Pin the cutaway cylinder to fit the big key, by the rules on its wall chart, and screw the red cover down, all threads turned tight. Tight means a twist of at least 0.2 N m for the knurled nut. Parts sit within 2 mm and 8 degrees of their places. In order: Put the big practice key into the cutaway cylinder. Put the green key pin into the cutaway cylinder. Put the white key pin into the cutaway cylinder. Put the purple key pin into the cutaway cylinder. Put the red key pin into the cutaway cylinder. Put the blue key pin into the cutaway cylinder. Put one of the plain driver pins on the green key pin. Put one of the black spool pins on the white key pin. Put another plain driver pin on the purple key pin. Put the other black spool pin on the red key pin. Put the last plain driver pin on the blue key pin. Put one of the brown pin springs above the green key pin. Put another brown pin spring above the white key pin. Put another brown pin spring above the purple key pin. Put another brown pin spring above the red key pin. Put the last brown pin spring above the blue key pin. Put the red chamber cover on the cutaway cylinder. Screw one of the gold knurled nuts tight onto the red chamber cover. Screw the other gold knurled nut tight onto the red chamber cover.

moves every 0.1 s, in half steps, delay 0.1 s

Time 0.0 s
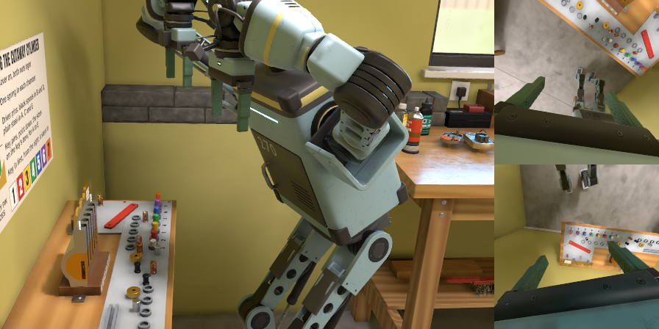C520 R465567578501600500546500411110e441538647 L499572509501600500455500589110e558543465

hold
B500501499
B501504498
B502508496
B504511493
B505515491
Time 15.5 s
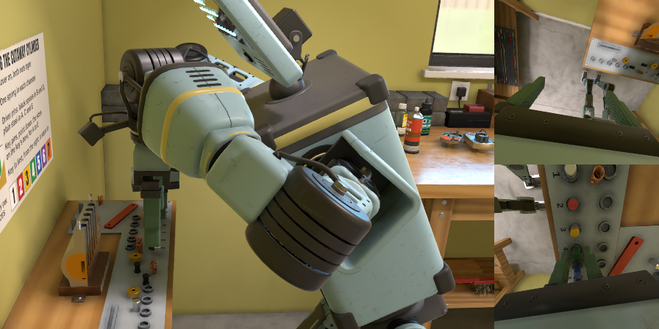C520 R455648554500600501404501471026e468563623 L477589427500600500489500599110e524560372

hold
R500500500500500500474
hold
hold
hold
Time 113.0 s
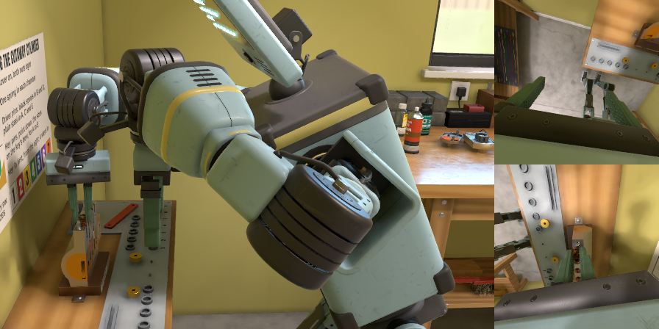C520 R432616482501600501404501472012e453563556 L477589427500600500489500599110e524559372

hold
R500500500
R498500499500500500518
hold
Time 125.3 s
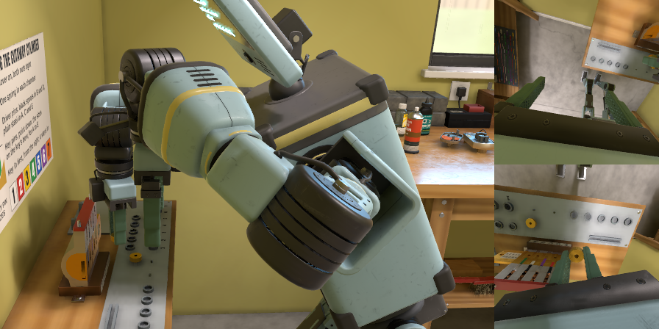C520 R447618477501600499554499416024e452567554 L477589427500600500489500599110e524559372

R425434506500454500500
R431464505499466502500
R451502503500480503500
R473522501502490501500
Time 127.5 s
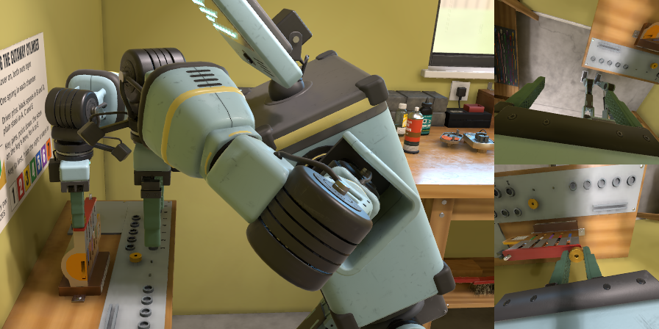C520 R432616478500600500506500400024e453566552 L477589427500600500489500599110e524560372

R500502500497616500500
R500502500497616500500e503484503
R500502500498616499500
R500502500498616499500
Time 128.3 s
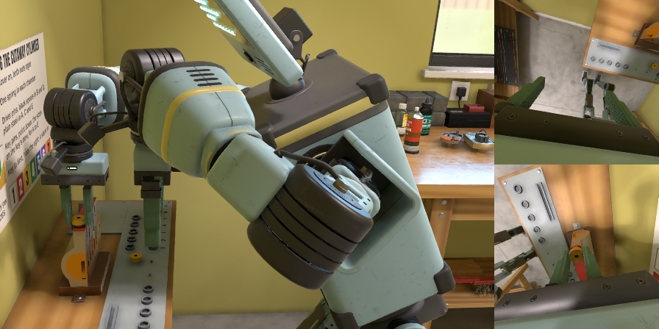C520 R432616478501600500401501512024e454561551 L477589427500600500489500599110e524559372

R500502500498616499500
R500502500500616500500e507480498 L500500500
R500502500500616500500
R498502499498616499500
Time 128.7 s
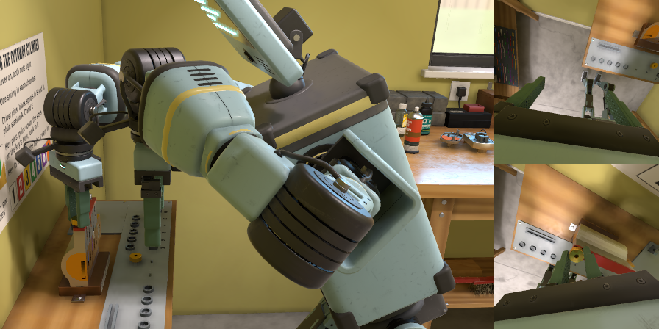C520 R432616478501600500446501584024e456557551 L477589427500600500489500599110e524559372

R498502499498616499500
R498502499498616499500
R498502499498616499500
R498502499497616500500e511474496
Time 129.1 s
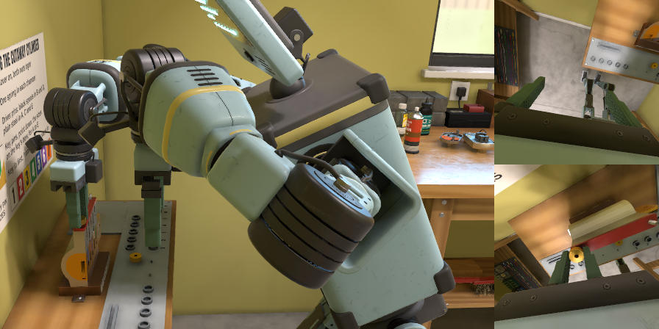C520 R432616478501600500529500596024e457554551 L477589427500600500489500599110e524559372

R498500499497616500500
R498500499497616500500
R497500500497610500500
R497500500499568502500
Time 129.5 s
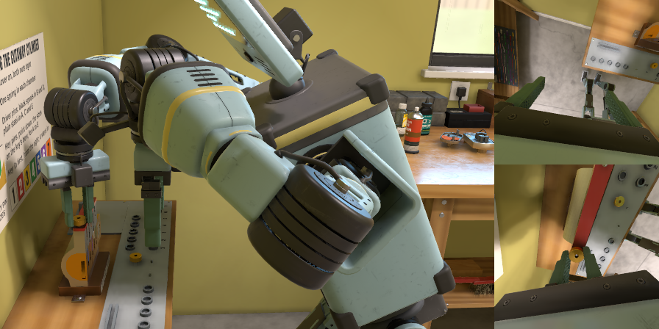C520 R432616478501600499591500541024e459549550 L477589427500600500489500599110e524559372

R497500500499524502500
hold
hold
R497500500500500500510
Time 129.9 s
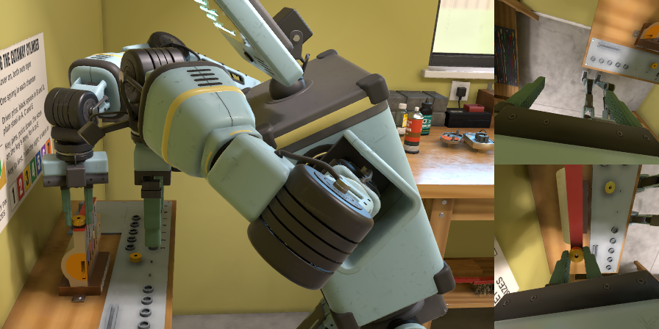C520 R432616478501600499595500531024e460549549 L477589427500600500489500599110e524559372

R497500500500500500509
R500502500
hold
R500500500499492502500
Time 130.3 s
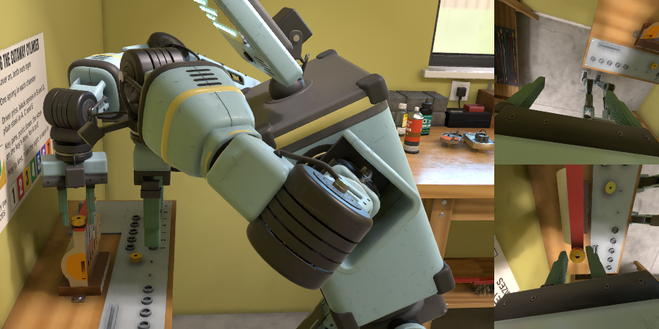C520 R432616478501600499595500531033e460549549 L477589427500600500489500599110e524559372

R500498500499452502500
R501500498502408501500
R500502500502388501500
R500502500502384501500
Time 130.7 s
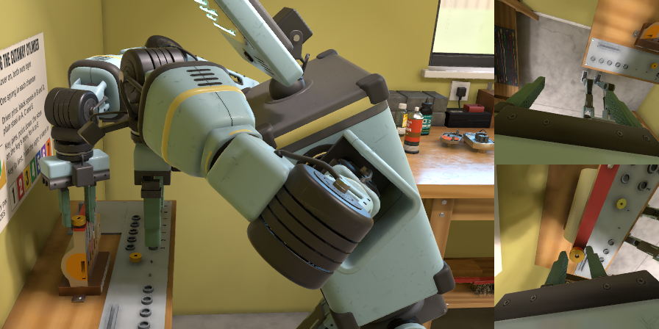C520 R432616478500600499563501578033e458552551 L477589427500600500489500599110e524559372

R500500500502384501500
R500500500502384501500
R500500500500384500500
R500500500500386500500
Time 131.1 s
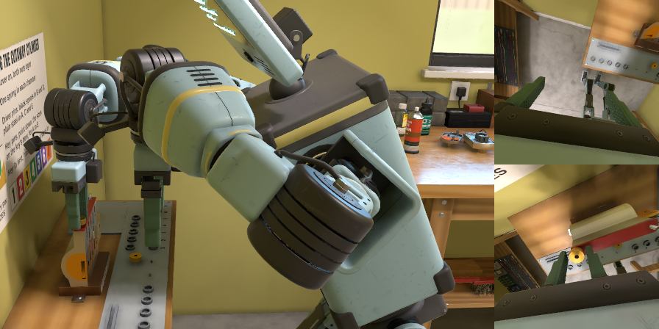C520 R432616478501600499481501598033e456557551 L477589427500600500489500599110e524559372

R502500501502384501500
R500500500502384501500e497510497
R500502500502384501500
R500500500502382501500
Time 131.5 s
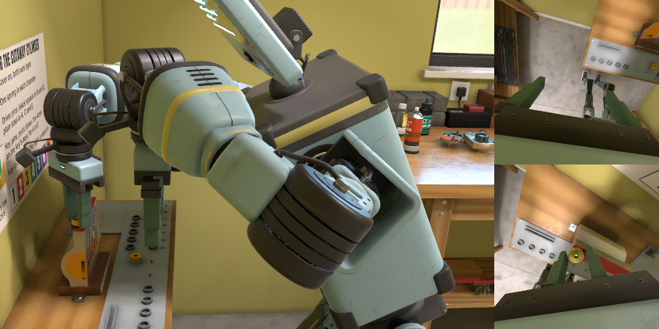C520 R432616478501600500413501549033e455560551 L477589427500600500489500599110e524559372

R500500500500384500500
R500500500500384500500
R500500500502384501500
R501502498502384501500
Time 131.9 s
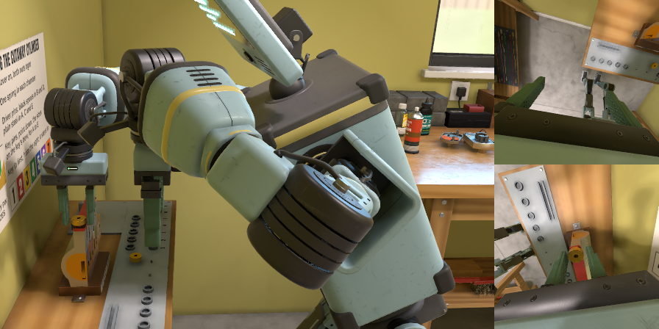C520 R432616478500600500407500464033e454563552 L477589427500600500489500599110e524559372

R501502498500384500500
R500500500500384500500e497506503
R499500502502384501500
R500500500502384501500
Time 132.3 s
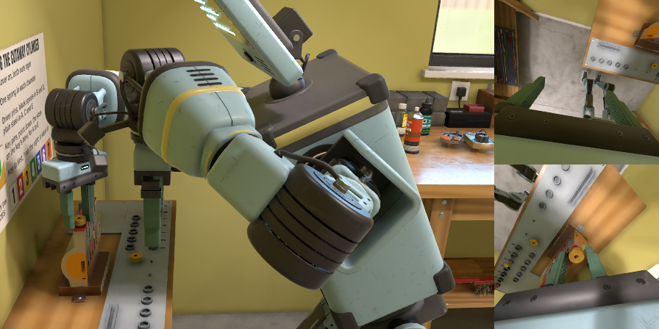C520 R432616478500600499467499406033e453565552 L477589427500600500489500599110e524559372

R500500500502384501500
R500500500502384501500
R500500500503384500500
R500500500500390500500
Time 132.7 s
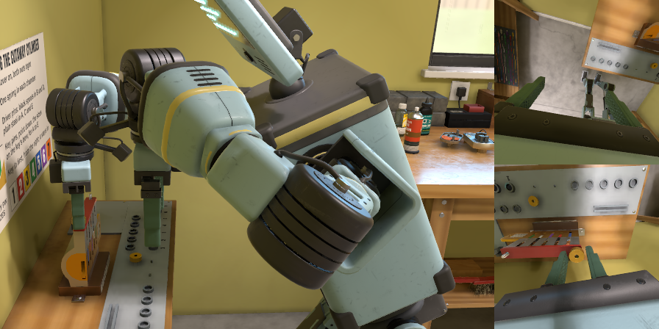C520 R432616478500600500551500414033e453567552 L477589427500600500489500599110e524559372

R500500500500432500500
R500500500500476500500
hold
hold
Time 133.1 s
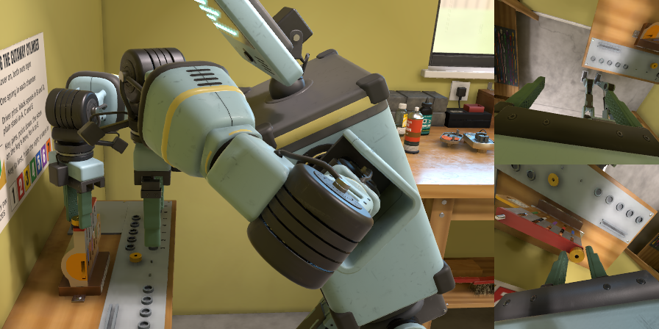C520 R432616478500600499575499434033e452568552 L477589427500600500489500599110e524559372

R500500500500502500467
hold
hold
hold
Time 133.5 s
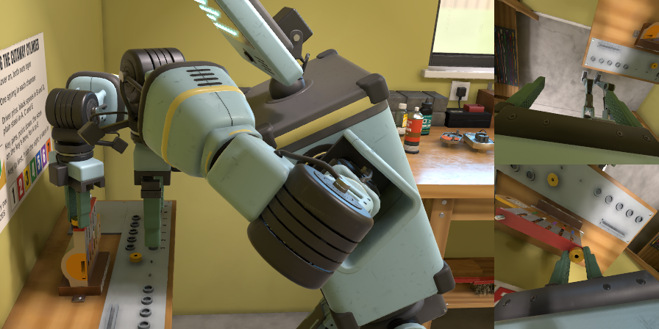C520 R432616478500600499575499433024e452568552 L477589427500600500489500599110e524559372

R500500500500508500500
R500500500500548500500
R500500500500592500500e503488500
R500500500498612499500
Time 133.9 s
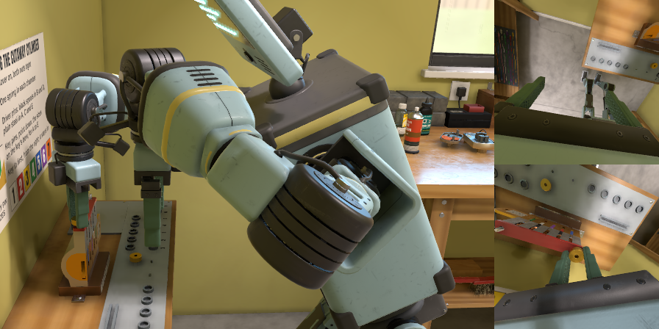C520 R432616478500600499547499412024e453567552 L477589427500600500489500599110e524559372

R500500500498614499500
R500500500498616499500
R500500500497618497500
R500500500497616497500
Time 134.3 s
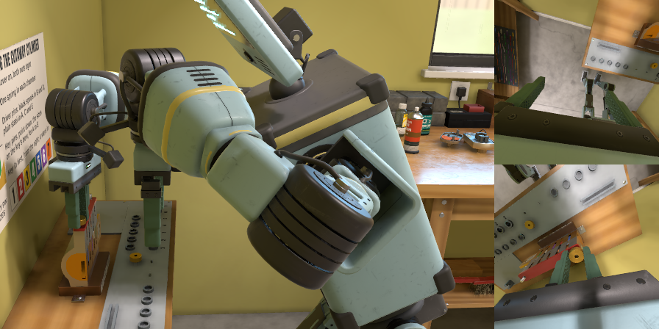C520 R432616478500600500463500407024e453565552 L477589427500600500489500599110e524559372

R500500500498616499500e502486501
R500500500498616499500
R500500500497616500500
R500500500498616499500
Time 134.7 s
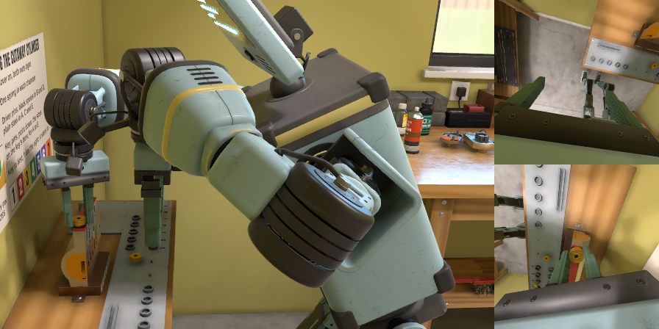C520 R432616478501600499405501469024e454563552 L477589427500600500489500599110e525559372

R498500499498616499500
R498500499498616499500e505480497
R498500499498618499500
R498500499498616499500
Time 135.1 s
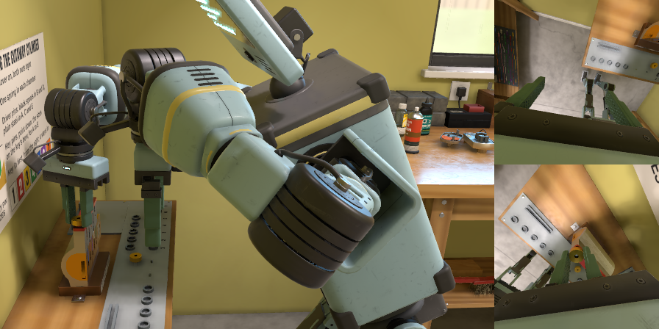C520 R432616478501600499415501553024e455559552 L477589427500600500489500599110e524559372

R498500499498616499500
R498500499498616499500
R498500499498618499500
R498500499498616499500
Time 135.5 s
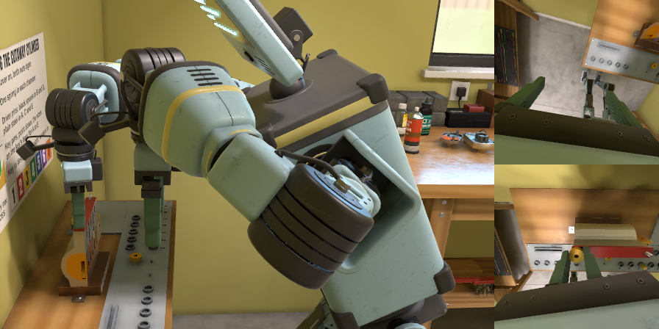C520 R432616478500600499486501599024e456556551 L477589427500600500489500599110e524559372

R498500499497616497500
R498500499496616499500e510476498
R497500500497616500500
R497500500497616500500
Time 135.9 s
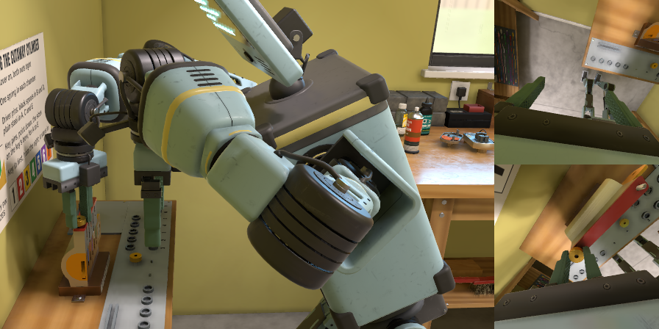C520 R432616478500600499567501575024e458552550 L477589427500600500489500599110e524559372

R497500500497608500500
R497500500497568500500
hold
R497500500500504500500
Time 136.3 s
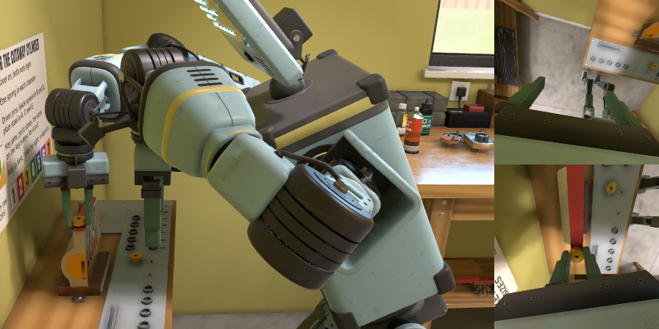C520 R432616478500600499595500531024e459549550 L477589427500600500489500599110e524559372

hold
hold
R497500500499498502510
R497500500499498502509
